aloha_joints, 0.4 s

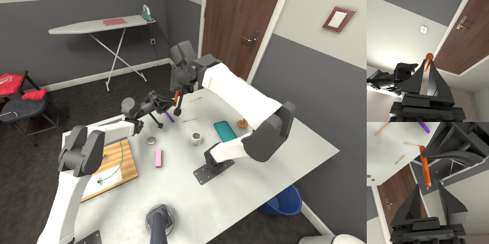R joints 8 -26 108 49 108 31, 360 -289 247, 75 -20 -62, 42 88 22, 44. L joints 48 56 75 -64 42 24, 384 -270 168, -14 -95 27, 98 -17 -10, 14. Camera -94 -40 642, 55 -33 -76, -52 -86 0
[0.841, 0.984, 1.303, -1.125, 0.738, 0.416, 0.19, 0.138, -0.450, 1.887, 0.849, 1.879, 0.542, 0.58]

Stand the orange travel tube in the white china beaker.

[0.841, 0.984, 1.303, -1.125, 0.738, 0.416, 0.13, 0.103, -0.408, 1.930, 0.763, 1.854, 0.523, 0.38]
